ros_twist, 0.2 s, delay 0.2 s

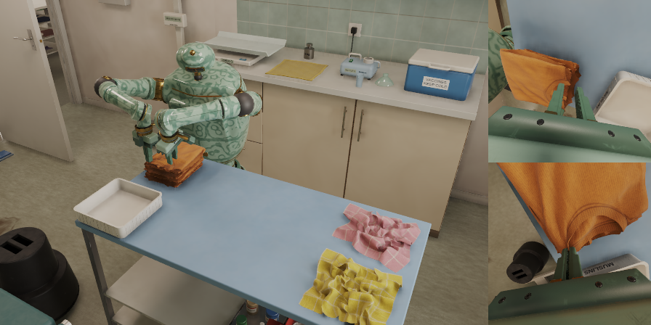R 534 -39 102, 0 1 -100, 28 96 1, 2. L 565 97 148, -26 -18 -95, 96 -12 -24, 22. Base. Camera 1757 927 1001, -78 -34 -52, -39 92 -2

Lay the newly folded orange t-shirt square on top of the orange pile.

right_twist: {linear: {x: 0.015, y: -0.006, z: -0.003}, angular: {x: 0.00, y: 0.00, z: 0.00}}
right_gripper: {position: 0.001}
left_twist: {linear: {x: 0.000, y: 0.000, z: 0.000}, angular: {x: 0.00, y: 0.00, z: 0.00}}
left_gripper: {position: 0.022}
cmd_vel: {linear: {x: 0.000, y: 0.000}, angular: {z: 0.00}}
